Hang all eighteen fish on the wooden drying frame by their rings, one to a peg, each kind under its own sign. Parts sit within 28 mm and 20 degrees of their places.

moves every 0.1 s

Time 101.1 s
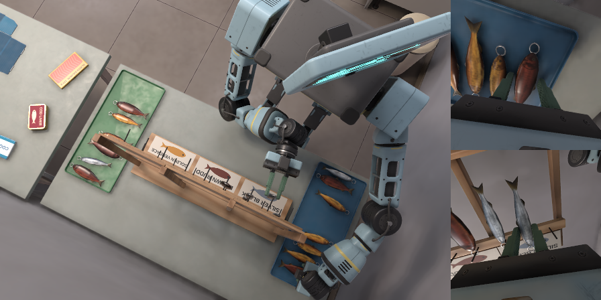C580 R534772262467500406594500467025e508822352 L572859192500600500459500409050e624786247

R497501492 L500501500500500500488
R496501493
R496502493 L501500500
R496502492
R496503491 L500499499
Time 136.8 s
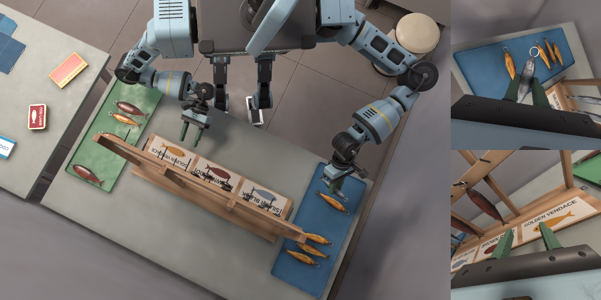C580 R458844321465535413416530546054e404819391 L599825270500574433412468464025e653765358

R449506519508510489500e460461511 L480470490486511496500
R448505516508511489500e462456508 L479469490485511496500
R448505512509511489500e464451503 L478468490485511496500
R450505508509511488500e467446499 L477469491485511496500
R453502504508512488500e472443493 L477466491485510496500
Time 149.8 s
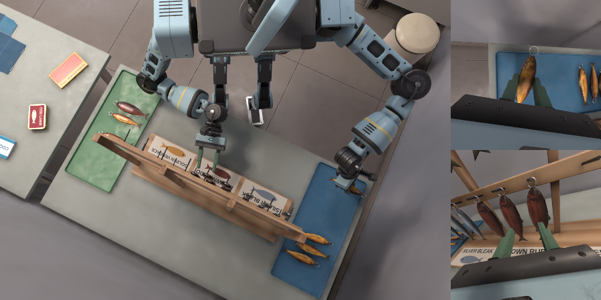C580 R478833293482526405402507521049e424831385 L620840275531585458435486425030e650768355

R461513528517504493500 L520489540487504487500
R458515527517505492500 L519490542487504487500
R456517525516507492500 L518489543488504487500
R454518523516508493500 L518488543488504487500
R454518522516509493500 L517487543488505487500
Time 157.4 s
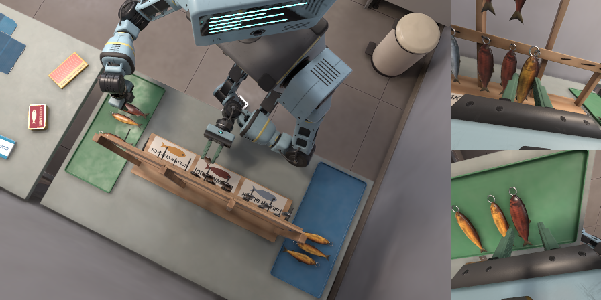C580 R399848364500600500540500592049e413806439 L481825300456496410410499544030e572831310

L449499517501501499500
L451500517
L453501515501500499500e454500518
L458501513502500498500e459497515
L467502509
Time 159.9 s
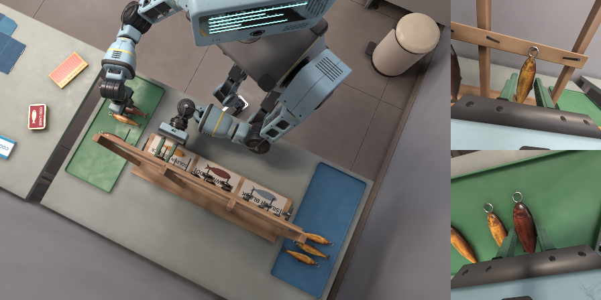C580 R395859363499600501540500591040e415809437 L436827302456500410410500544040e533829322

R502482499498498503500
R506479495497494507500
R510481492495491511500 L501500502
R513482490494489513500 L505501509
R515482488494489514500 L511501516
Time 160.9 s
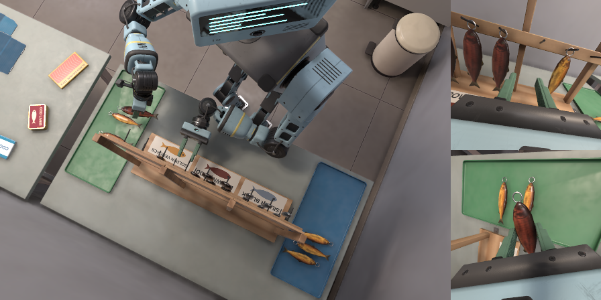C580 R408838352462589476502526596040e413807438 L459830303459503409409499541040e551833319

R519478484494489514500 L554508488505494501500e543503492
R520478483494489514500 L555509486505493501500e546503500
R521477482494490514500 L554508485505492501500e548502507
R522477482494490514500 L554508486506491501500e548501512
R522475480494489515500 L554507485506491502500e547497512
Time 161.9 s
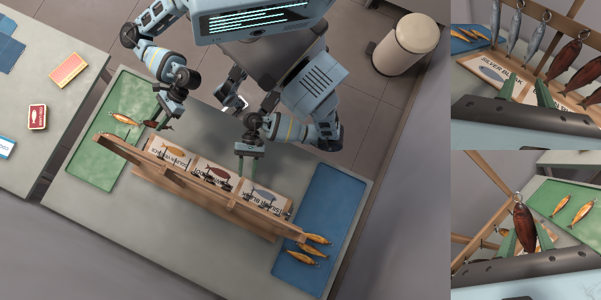C580 R435810329439548437445531578040e415807416 L521839285490528405401486506040e601829323

R529470477494489514500 L553508481509487504500e537483511
R531468476494489514500 L553507481509487504500e535480505
R532467476494490515500 L552506480510487504500
R532467476494490515500 L551507479511486505500
R532467476494490515500 L549506479511485506500
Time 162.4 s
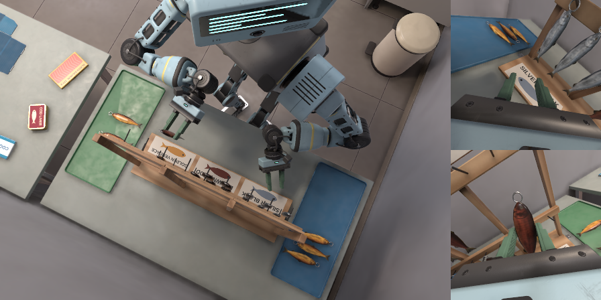C580 R452792316443524422424520562040e419801397 L550844273510547412405479478040e620816324

R533469476495490515500 L546505480511485506500
R533470475495490515500 L543505480511486507500
R530472475495491514500 L540505479512486507500
R525477477495492512500 L538504479512487507500
R519483481496494509500 L534503479511487508500
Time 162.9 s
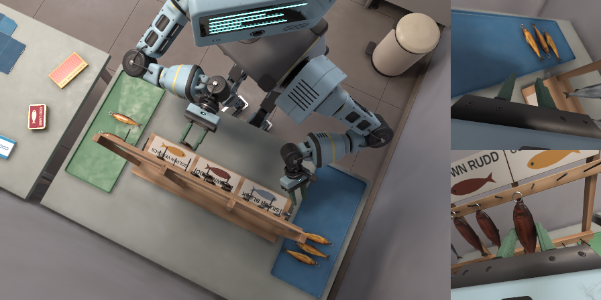C580 R468777302453503412412503547040e424791381 L573847261523567429417475450040e633802323

R512490486498496506500 L532502480511487508500
R506495492499497503500 L529501480512487508500e507489499
L526501479512487509500e505490495
R500500500500500500500 L522500478512488509500
L519500479512489509500
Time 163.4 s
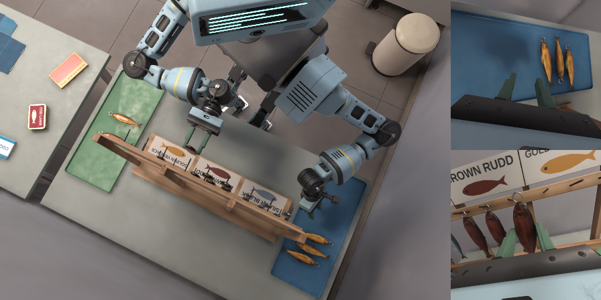C580 R470775300456500410410500544040e425789379 L587847249524585453436477426040e636797322

R500500500 L515498478512489509500
L512497477513489510500
L507496476513490510500
L502496475513490510500
L495495473513490510500
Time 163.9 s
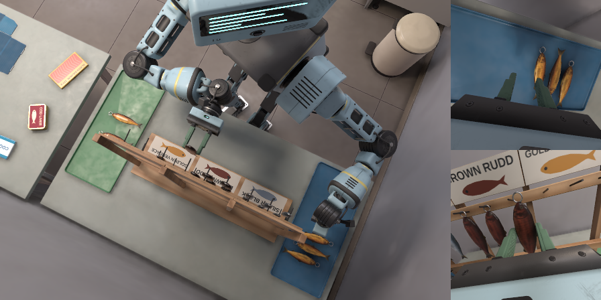C580 R470775300456500410410500544040e425789379 L591845236514597479456487411040e631797310

L490496473513491510500
L490501477512492509500
L494505483510494508500
L498506490507496506500
L501506496505497504500
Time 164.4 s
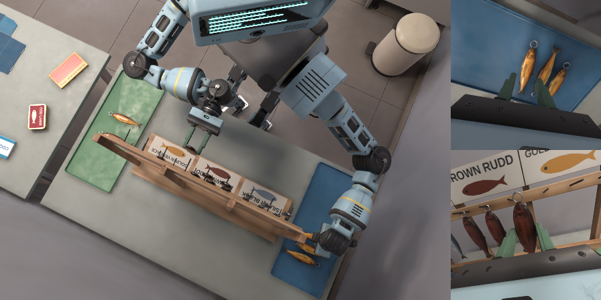C580 R470775299456500410410500544040e425789379 L588847226501600498468499405040e623794295

L501504499
hold
L500500500
hold
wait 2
R505499492 L503510498500501500500
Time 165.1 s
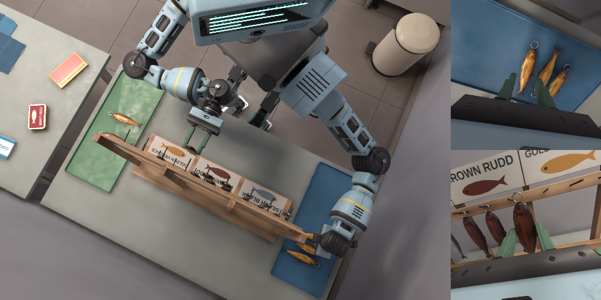C580 R470775300456500410410500544040e425789379 L588848226500600500469500405040e623794295

R509499484 L506520496
R508500481 L505522497500501500500
R504500484 L502518499
R499501489 L500513500
R497502491 L500510500
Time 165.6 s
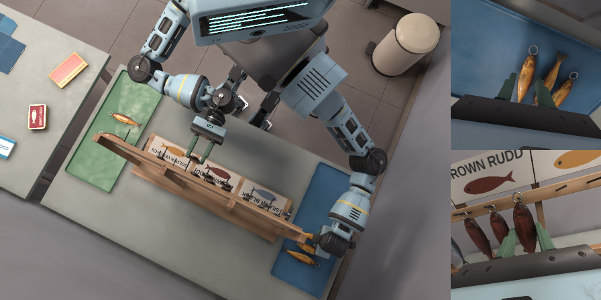C580 R473775291455500410410500545040e429788374 L590857225500600500468500405040e621796295

R496502492 L500508500
R496501492 L500506500
R496502491 L500503500
R496503491 L500501500500500500488
R496503492
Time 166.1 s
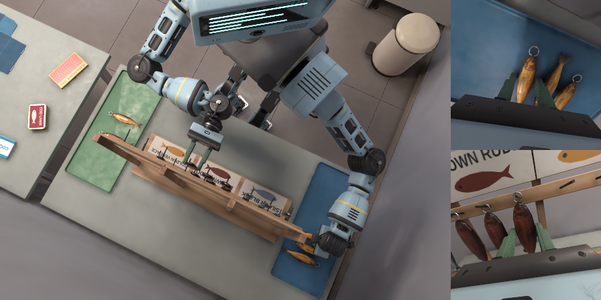C580 R470776287456500410410500544040e429788374 L590860225500600500467500405033e621797295

R497503493500500500509 L501500500
R498503496
L500498499
R499501500 L500489499498501499500
R500500501 L501478500496502498500
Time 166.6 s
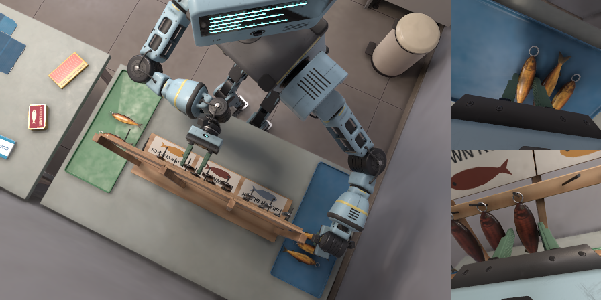C580 R469778285456500410410500544049e429788374 L590858225501600499467499406030e621796295

R504500509 L502472501491502495500
R506502518501501499500e499502502 L502471503487503491500
R497510524502504494500e497508507 L502471508485505490500e514498517
R485519526504507489500 L501472512485505490500
R476525527505509486500 L500475516486505489500
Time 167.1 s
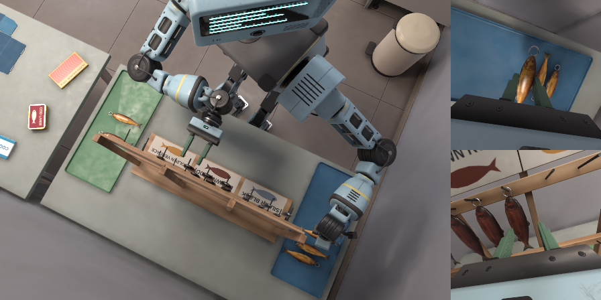C580 R469781293452505412412504548049e428792378 L591844227513597478460485410030e629794303

R472527529505510485493 L499478519486506488500
R471529529506511485500 L497482521486507489500
R471530529506511485500 L494486523486507489500
R470529528506510485500 L491490523487508489500
R470529527506510485500 L488493523488508488500
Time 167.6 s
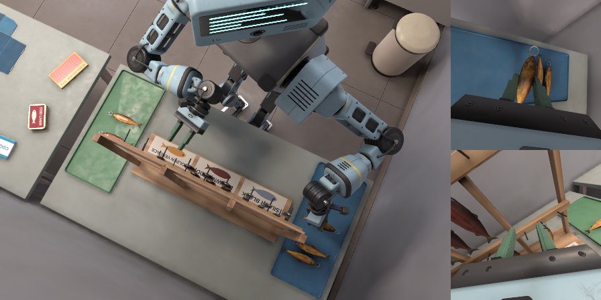C580 R452798310441531425429523566042e424803392 L589833240528581448443471423030e635792313

R470529526506511485500 L486495521488508488500
R470529526507511485500 L484496520488509489500
R470528525507510485500 L482498519488510489500
R470528523506510485500 L479499518489511488500e495497485
R470527522506511485500 L476499517489511488500
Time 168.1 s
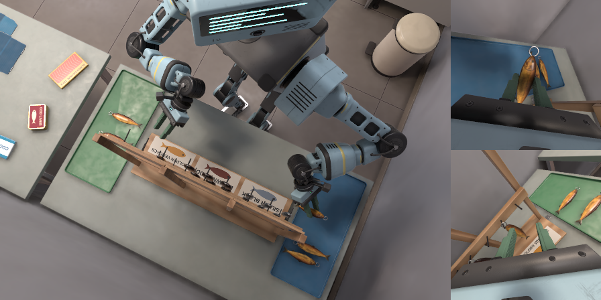C580 R436813325441556442451532581042e420810409 L579831251532560427424470442030e636789310

R471526521507511485500 L474498516490511489500
R471525519507511485500 L473498516490512490500
R470525517506511486500 L471499516491513490500e485525499
R470523515506510486500e495498518 L468499516491513490500e485536514
R471522514506510485500e495497514 L465498516492514491500e485538522
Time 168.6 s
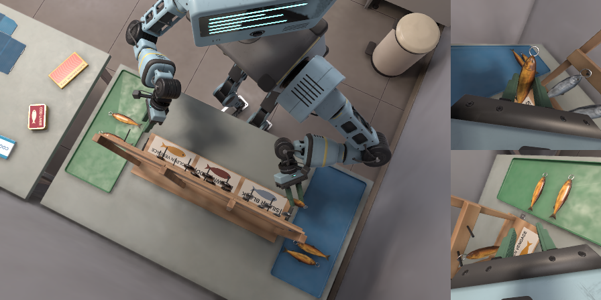C580 R420827335450578462479532592042e418812421 L563830260523538410408478467030e627799306

R472520513506511485500 L463496516492515492500e485534524
R472520512507511485500 L461495516492515492500e485532525
R472517512507511486500 L458492516492516493500e483527520
R474517512506511486500 L455490517492517493500e482521510
R476517512506511486500 L452487518492517494500e480518501
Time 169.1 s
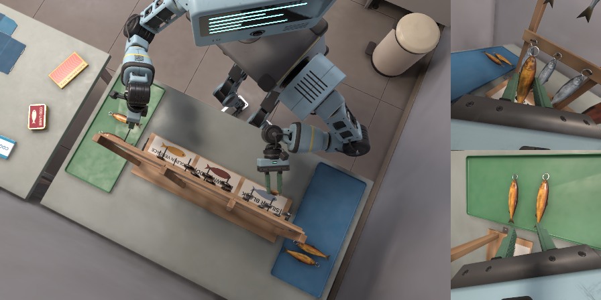C580 R404837342468593481507522597042e417811425 L541826270500522402401489498030e618816317

R477516513506511486500 L451485519493517496500
R480516513506511486500 L450482520494516497500
R483515512506511486500 L450479520495516497500
R488513510506510487500 L451477520495515498500
R491510508505509490500 L453476520495513499500
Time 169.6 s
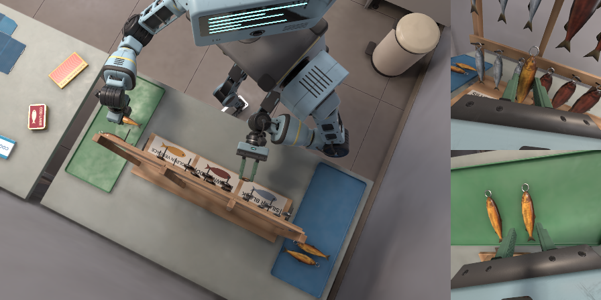C580 R395845348490599495529508595042e416810424 L516816280475511404403497525030e603826317

R495507505503507493500 L454475520496512500500e461516499
R498505503502504495500 L455473521497511501500e457515499
R500502501501502497500 L456471521497509501500e453514503
L457471521497508500500e450511505
R500500500 L457470520498507500500
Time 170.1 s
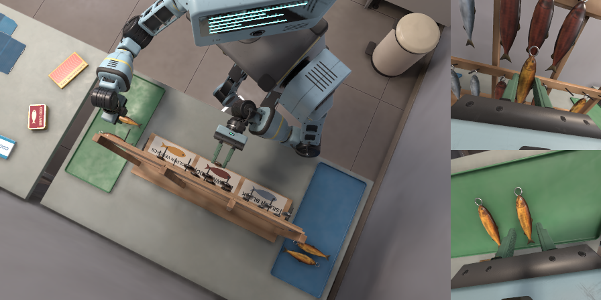C580 R393848350500600500539500592042e416809422 L489799293455504411411499545030e578834319

L458470520499507501500
L458470520499506501500
L458470519498504501500
L458470517499503500500
L458472516500503500500
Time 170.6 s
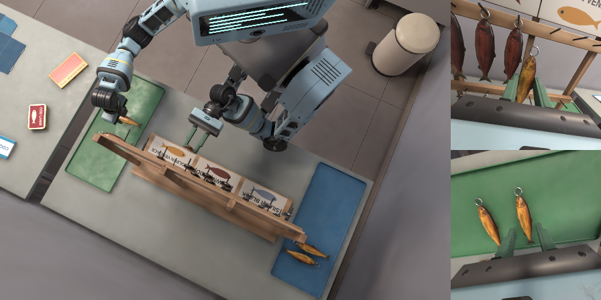C580 R393848350500600500539500592042e416809422 L466782304448501415415500552030e546834326

L461477513e454486507
L466482509499501501500e463486503
L475488505e474488496
L484494502e484491495
L492497500
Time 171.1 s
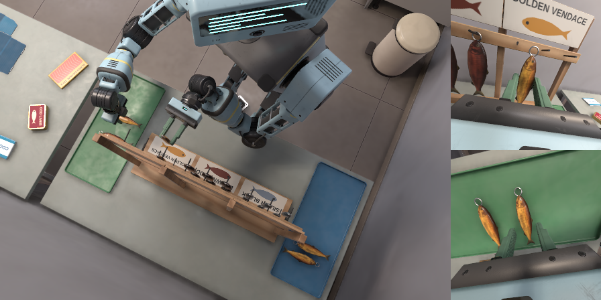C580 R393848350500600500538500592042e416810422 L450773309446500416416500554030e528827327

hold
hold
hold
R495509502 L492498503
R491518503 L483496505
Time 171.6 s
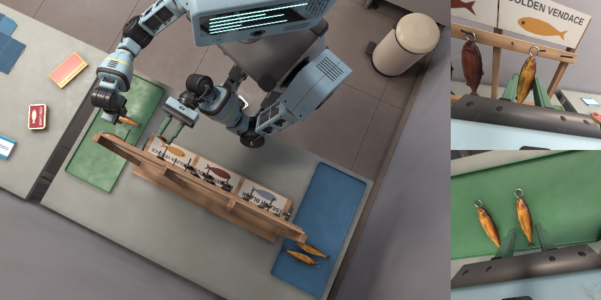C580 R392849350500600500538500592042e416810422 L448773309446500416416499554030e526827327

R493520503 L481496504
R498516501501500501500 L484497500
R500513500 L489499496
R501510499 L493501494
R500508500 L495501493
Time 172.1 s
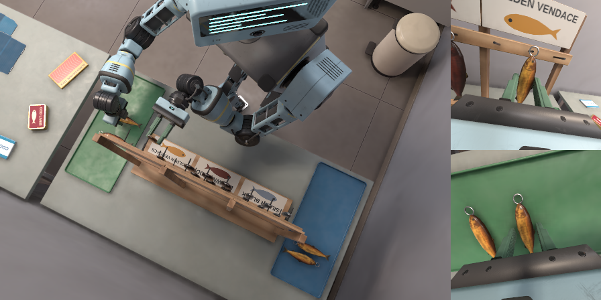C580 R391858351500600501538500592042e417811423 L440772308446500416416499554030e521824328

R500506500 L496501493
L497501493
R500501500500500500487 L497502492
L497502492
R499500501 L496503492
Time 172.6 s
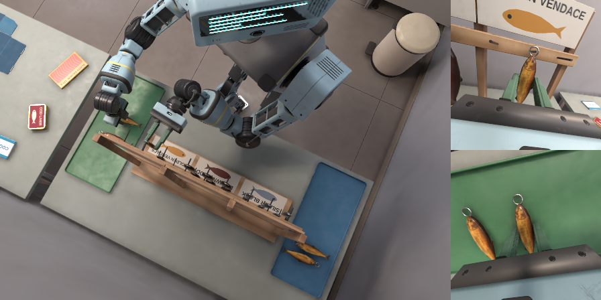C580 R391860351500600501538499592031e418812423 L438772304446500416416500554030e521823326

L496503493
R499499500 L497503494500500500510
R500491499499499501500 L499502497
R500483499498498503500 L500501499
R502482497496495508500 L500501500
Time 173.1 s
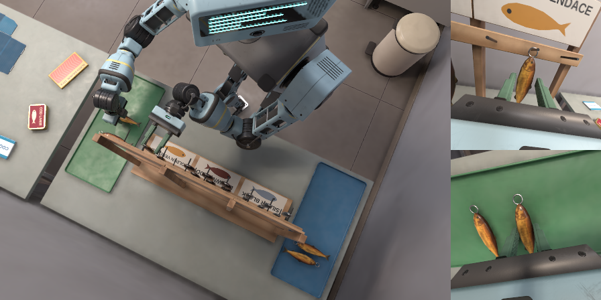C580 R390855351496600498536503593030e417811424 L437774302446500416416500554040e522823325

R506485493495491512500 L501501501
R509487491494489514500 L506500509
R510486489494489514500 L513501515
R512486489494489514500 L526506510497497498500
R512486488494490514500 L539512500494494495500
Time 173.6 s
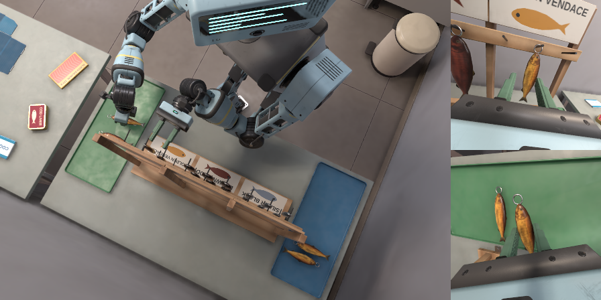C580 R396847346471595484513520597030e417811429 L445776306448498414414503552040e525826327

R513487488494490515500 L548517493493492495500
R513487488493489515500 L551518490492490496503e541514487
R513487489494489514500 L553519490492490496500e544512486
R512486489494490514500 L553518489493490497500e547510488
R512487489494490515500 L553519488494490498500e548508489
